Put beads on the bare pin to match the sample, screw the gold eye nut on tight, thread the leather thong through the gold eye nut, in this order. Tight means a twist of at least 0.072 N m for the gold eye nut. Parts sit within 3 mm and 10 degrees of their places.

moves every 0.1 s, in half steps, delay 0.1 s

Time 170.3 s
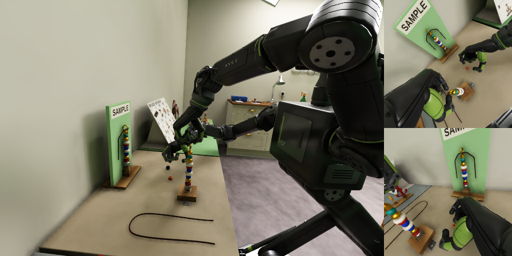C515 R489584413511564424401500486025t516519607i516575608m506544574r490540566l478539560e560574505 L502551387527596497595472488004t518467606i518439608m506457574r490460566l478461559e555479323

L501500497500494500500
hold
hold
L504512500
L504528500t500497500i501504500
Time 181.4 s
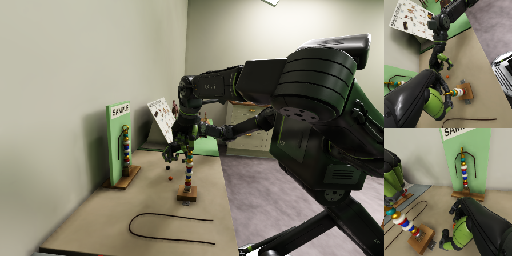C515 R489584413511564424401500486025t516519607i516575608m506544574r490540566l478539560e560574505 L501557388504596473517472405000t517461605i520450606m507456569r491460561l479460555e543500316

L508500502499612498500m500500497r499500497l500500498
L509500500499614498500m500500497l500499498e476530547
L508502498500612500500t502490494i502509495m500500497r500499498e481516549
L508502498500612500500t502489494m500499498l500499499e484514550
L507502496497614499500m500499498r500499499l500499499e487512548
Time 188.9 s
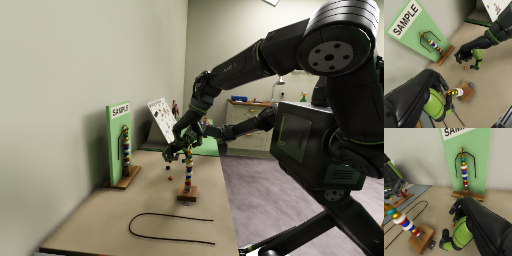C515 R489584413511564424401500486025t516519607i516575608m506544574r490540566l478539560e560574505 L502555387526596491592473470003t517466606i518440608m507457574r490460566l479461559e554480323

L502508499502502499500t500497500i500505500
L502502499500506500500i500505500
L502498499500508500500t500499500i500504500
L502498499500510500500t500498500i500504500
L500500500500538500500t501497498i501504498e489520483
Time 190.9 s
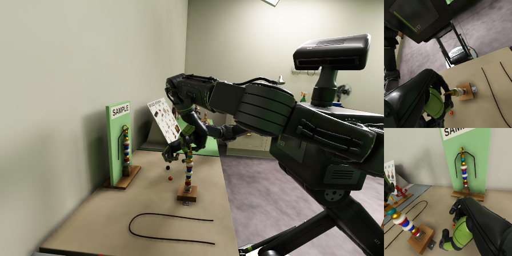C515 R489584413511564424401500486025t516519607i516575608m506544574r490540566l478539560e560574505 L502557389473596495406473480000t518461606i520451607m507455563r490458556l478458551e534510331

L501500497
L501500497500500500500r500499500
hold
hold
L501502497498520501500
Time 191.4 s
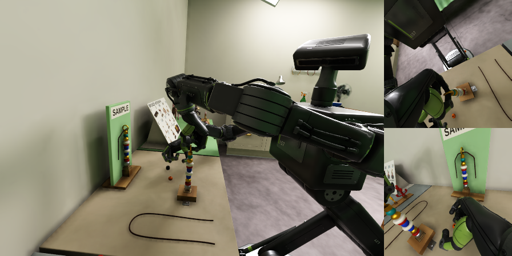C515 R489584413511564424401500486025t516519607i516575608m506544574r490540566l478539560e560574505 L502557389474596497405473486000t518461606i520451607m507455563r490457556l478458551e534511333

L503500496499550503500e499496514
L503500496501568502500
L503500496500572500500e504484516
L504502495498572501500e506478515
L504502495498572501500
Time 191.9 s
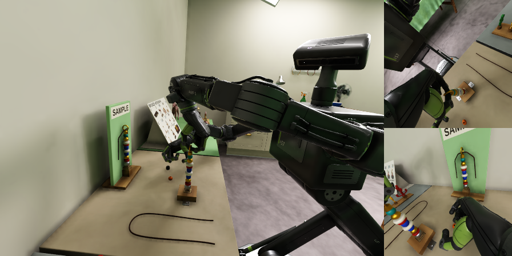C515 R489584413511564424401500486025t516519607i516575608m506544574r490540566l478539560e560574505 L502557389475596510410473533000t518461606i520451607m507455563r490457556l478458551e534509336

L503502496500552500500
L501502497500524500500
Lt502482488
hold
hold
L500500500501494502500t502485491i503512491m500500501r500501501l500500501
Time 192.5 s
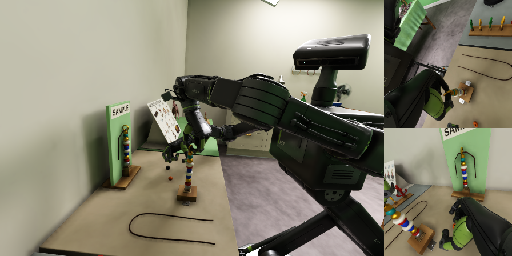C515 R489584413511564424401500486025t516519607i516575608m506544574r490540566l478539560e560574505 L502557389479596517424473559000t518461606i520451607m507455563r490457556l478458551e534508337

L500498500501490502500t500495497i500501497m500501505r500500503
L500498500501486502500t500505500i499490500m499501510r500502505l501502505
L500496500501482502500t500503501i499492501m499501506r500502508l501503507e501494502
L500488500500476500500t500507502i499491502l501502506
L500478500500470500500t500504501m500500502r500501505l500501504
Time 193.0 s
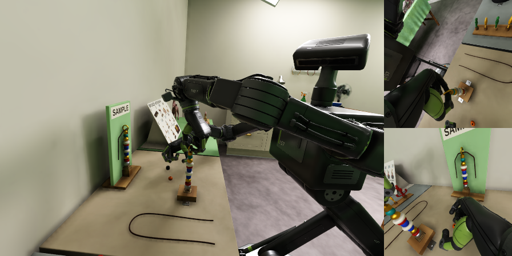C515 R489584413511564424401500486025t516519607i516575608m506544574r490540566l478539560e560574505 L502557389477596515419473551000t518463606i519444606m506457571r490459561l478460555e534508337

L500474500501444502500r500500502
L497474499501414502500e506488490
L497480499500396500500m500500502e507486483
L499488498500390500500e506488474
L499494498500390500500e510490460
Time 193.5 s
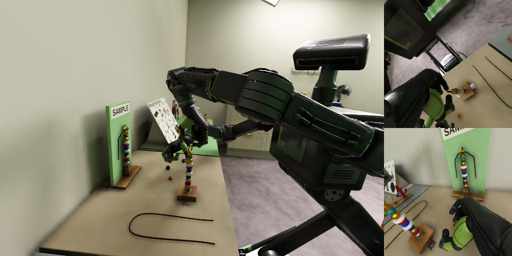C515 R489584413511564424401500486025t516519607i516575608m506544574r490540566l478539560e560574505 L501552389473596499404473495004t518467607i518439608m506457573r490460566l478461559e535505335

L498496496501390502500
L500496496501390502500e517482452
L500498496500390500500
L500498496500390500500e527468458
L500500496501390502500
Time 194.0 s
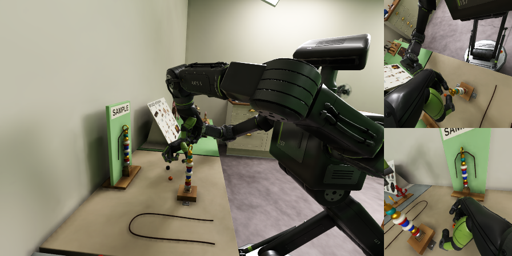C515 R489584413511564424401500486025t516519607i516575608m506544574r490540566l478539560e560574505 L500551388487596475453472416004t518467607i518439608m506457574r490460566l478461559e540501324

L503500496501390502500e537452471
L503500496501390502500
L503498496501390502500e542436502
L503498496503392501500e545432521
L503496496503424501500
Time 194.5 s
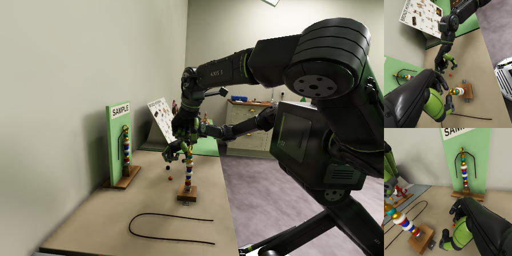C515 R489584413511564424401500486025t516519607i516575608m506544574r490540566l478539560e560574505 L501552387513596475547472416004t518467607i518439608m506457574r490460566l478461559e550487319

L504498498500466500500
L501498497
hold
L502498499500500500500
L504512500
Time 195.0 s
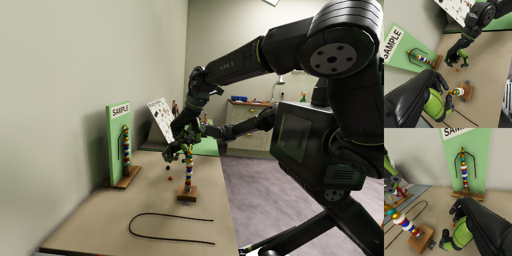C515 R489584413511564424401500486025t516519607i516575608m506544574r490540566l478539560e560574505 L501551387521596482573472437004t518467607i518439608m506457574r490460566l478461559e554481322

L504530498t500498500i500502500
L501532497t500495500i500505500
L502518499
L502508499500502500500i501505500
L502502499500506500500i501505500
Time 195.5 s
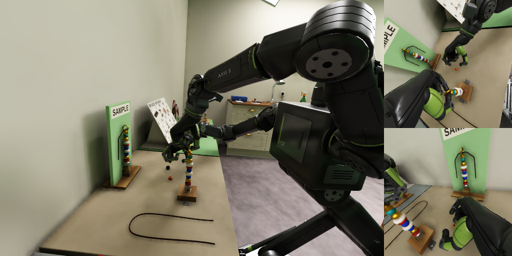C515 R489584413511564424401500486025t516519607i516575608m506544574r490540566l478539560e560574505 L501557387521596482573472437000t518463607i518443608m506457574r490460566l478461559e552482322

L502500499500510500500t500499500i501504500
L504498498500512500500t500498499i500504500
L502498499500530500500t500497497i500504498r500500499e488518491
L501500502502560499500t501490492i502509493m500500497r500500497l501499498
L499500503502578499500t502483488i504515489l501499497e468552483
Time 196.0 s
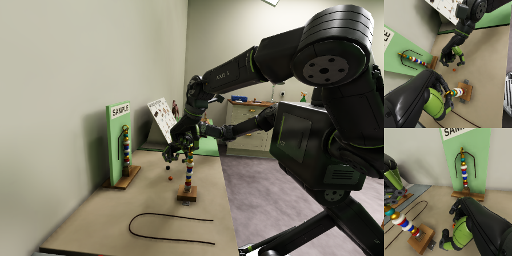C515 R489584413511564424401500486025t516519607i516575608m506544574r490540566l478539560e560574505 L501557387518596479564472428000t518463607i519447608m506457574r490460566l478461559e551485320

L501498502500582500500t502482488i504515489m500500497r500500497
L502498504500584500500t502481488i504516489m500500497r500500497l501499498
L505498504500584500500m500500497l501499498e471544513
L506498503500586500500i504516489m500500497r500500497l500500498
L505498502500586500500m500500497l500500498
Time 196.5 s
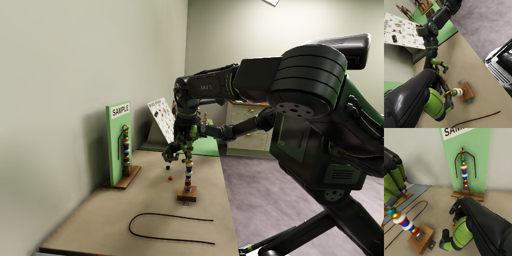C515 R489584413511564424401500486025t516519607i516575608m506544574r490540566l478539560e560574505 L501558388500596472498472404000t518463607i519447608m506457569r490459561l479460556e543498319

L504498500502586499500m500500497r500499497l500500498e478528530
L504498500500584500500
L504498500500560500500i504517488m500500497r500499498l500499498
L504498498500526500500
L503498496t498481486m500499498r500499498
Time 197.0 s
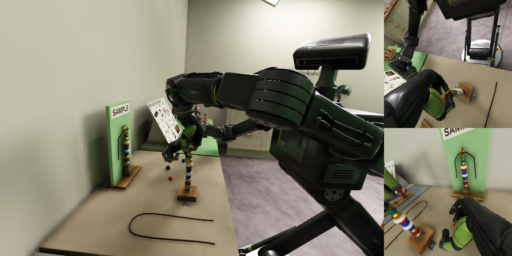C515 R489584413511564424401500486025t516519607i516575608m506544574r490540566l478539560e560574505 L501557389482596480436473428000t521463608i519447608m506457565r490459558l479459553e537505326

hold
hold
hold
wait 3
L503498496500528500500
L505498497500554500500e491508525
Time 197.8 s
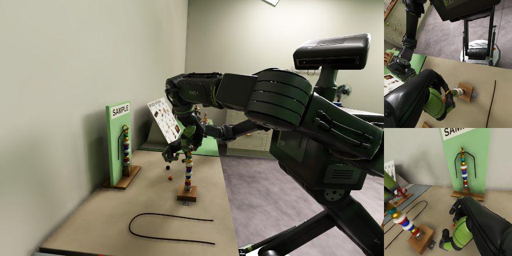C515 R489584413511564424401500486025t516519607i516575608m506544574r490540566l478539560e560574505 L501557388481596481433473431000t521463608i519447608m506456563r490458556l478459552e537505326

L506498499500562500500
L505498497499564498500
L504498495499564498500t496479485i504518487m500499500r499499499l500499499e493506529
L504498495500560500500t498479486
L503498496498538501500
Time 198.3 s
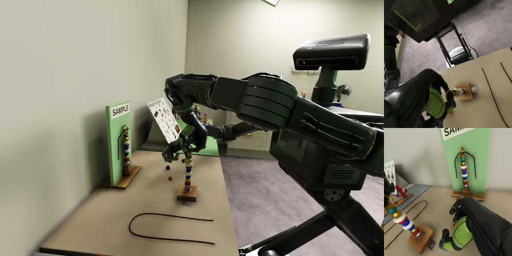C515 R489584413511564424401500486025t516519607i516575608m506544574r490540566l478539560e560574505 L501557389474596494406473478000t523463608i519447608m506455563r490457556l478458551e535507332

hold
hold
hold
L501498497500478500500t497489494i502510494
L499496498500454500500t500501500i500501500
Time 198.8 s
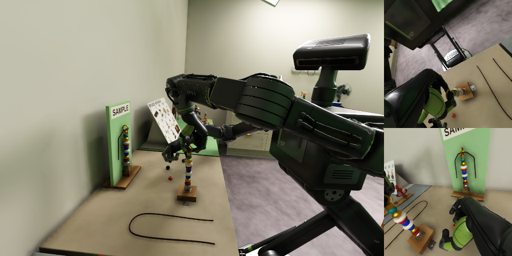C515 R489584413511564424401500486025t516519607i516575608m506544574r490540566l478539560e560574505 L501557389473596496405473487000t524462608i519447609m506455563r489457555l478458551e535508333

L499496498500446500500t500502500i499498500e505492484
L499496498500444500500t500505500i499496500
L499494498500444500500t499510499i499488499m500500502r500501502l500501501
L498496496501448502500t497507500i499489499m500502506r500502506l501503503e507490480
L501498497501468502500t495503499m500502507r500501504l501502506
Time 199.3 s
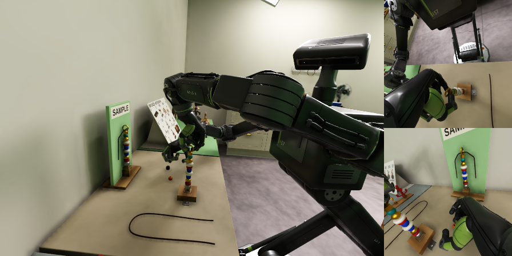C515 R489584413511564424401500486025t516519607i516575608m506544574r490540566l478539560e560574505 L500557388478596483423473443007t524469608i518439608m506455564r490458556l478458551e536506329

L503498496500488500500t495499499i499499500m500501507r501503504l501501504
Li500501500m500500505r500501505l500500502
Lm500500504l500500502
R504496498t501505500i501494500 L502496499i500501500
R512490501501502502500t501504500i500499500 L502490499r500500502
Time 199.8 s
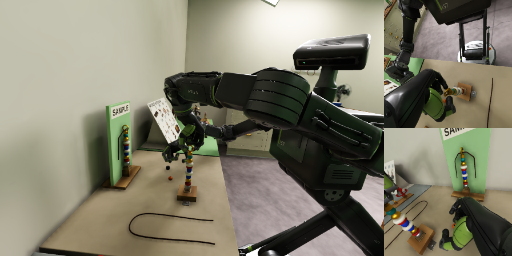C515 R489584413511564424401500486024t516519607i516574608m506544574r490540566l478539560e560574505 L500557388480596481429473435008t518470607i518436608m506457573r490460564l478460557e537505327

R523480505503504501500t500503499i500497499m500500499r500500499l501500499 L502480499l501500502
R541466512506504499500t501507500i501495500m500500501r500499500l501500500 L502466499r500500501
R555452513509506500500t501504500i501495500m500500501 L502458499
R559442509510508501500t501502500i501496500r500500501 L497468506l500501501
R555436497512508501500t500501500i500497500 L491482512
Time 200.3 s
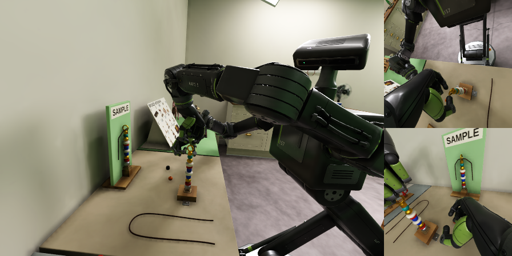C515 R498575415507568427400500491013t517527606i518567608m506543575r490540566l479539560e562571509 L500550388480596481429473435008t518470607i518436608m506457574r490460566l479460559e538503328

R537434476512506501500 L484488518500498500500
R516436455512506501500t500502500 L488488516502494499500i500501500
R502440440511508499500t500501499i500498499m500500499r500500499 L512496496504488498500t500497499i501503499m500500499r500499499l501499499
R495444437511506499500t500501500i500499500 L538508470507480496500t499499500i500501500m500499500r500499500l501500500e515490440
R495458448507504501500t500501499i500498499 L561516449509474495500
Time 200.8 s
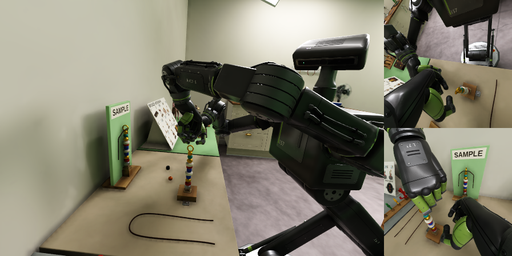C515 R503559407501575433400500498010t517529606i518565607m506543574r490540566l479539560e550565502 L500548390483597481433475430006t518469606i518438608m506457574r490460566l479461559e537503331

R498472467505504502500t500499500i500500501 L573522438508472493500m500500501r500500501
R501486486t500500501 L570528437508472493500
Rt500500501 L561538440510472493500
L538556448510472493500e538530418
L515572453509470495500e531536435
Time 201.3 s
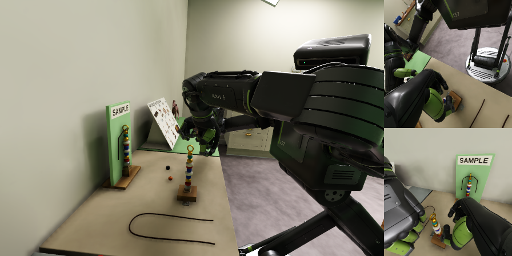C515 R503554401500577436400500500010t517529607i518565608m506543574r490540566l479539560e541561493 L517557375492599486452484414006t517469607i518437608m507457574r490460566l479461560e547505304

L497584456509470495500e523546446
L489590458511472494500e519552456
L485594460510472497500e519554460
L485592460511472499500e521552463
L484584458511474499500e523544467
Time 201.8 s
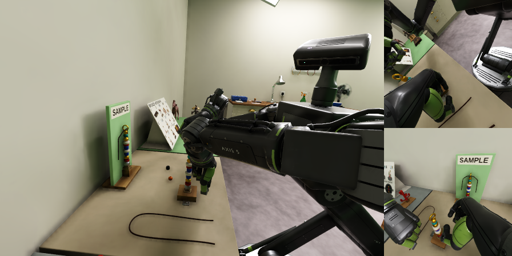C515 R502555401500577436400500500009t517529607i518565608m506543574r490540566l479539560e542561493 L515581364499600494477494403006t517469607i518437608m507457574r490460566l479461560e554517290

L484574458509476500500e521542472
L488552465504482500500
L492530477503488501500
L497512490
hold
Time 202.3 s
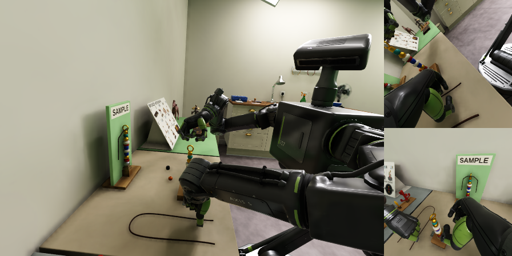C515 R502555400500577436400500500009t517529607i518565608m506543574r490540566l479539560e541561493 L511596355500600500494500400006t517469607i518437608m507457574r490460566l479461560e559526284

L501498502500500500500
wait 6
R502498504 L502496504
hold
hold
L501498502
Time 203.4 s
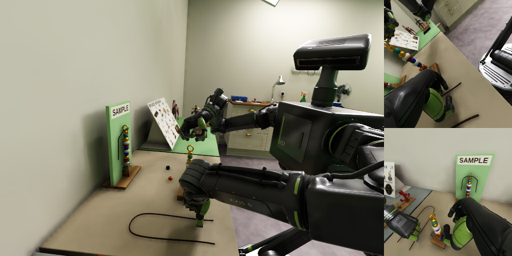C515 R502555401500577436400500500009t517529607i518565608m506543574r490540566l479539560e542561494 L511596355500600500494500400006t517469607i518437608m507457574r490460566l479461560e559527284

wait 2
L502502504
L502506508500498500500
L502514512
L504518516
L504520516
